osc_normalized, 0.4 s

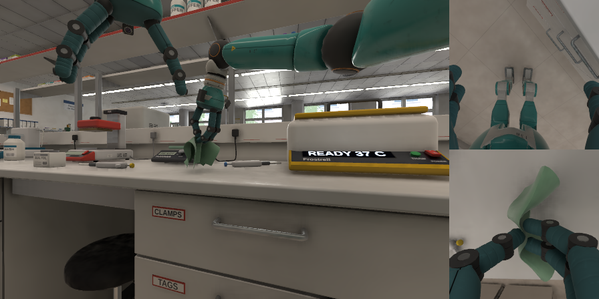R 702 -221 96, 30 15 -94, -83 -44 -33, 0, tips 0 -7 144, 12 7 145, -12 7 145. L 482 -37 168, 0 0 -100, 0 -100 0, 126, tips 0 75 145, 12 -74 147, -12 -74 147. Camera 174 -40 64, 90 -44 0, -44 -90 0

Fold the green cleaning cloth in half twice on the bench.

[-0.039, -0.030, -0.042, 0.044, -0.099, -0.001, 0.99, 0.000, 0.000, 0.000, 0.000, 0.000, 0.000, 0.000, 0.000, 0.000, -0.001, -0.002, 0.000, 0.000, 0.000, 0.000, -1.00, 0.000, 0.000, 0.000, 0.000, 0.000, 0.000, 0.000, 0.000, 0.000]
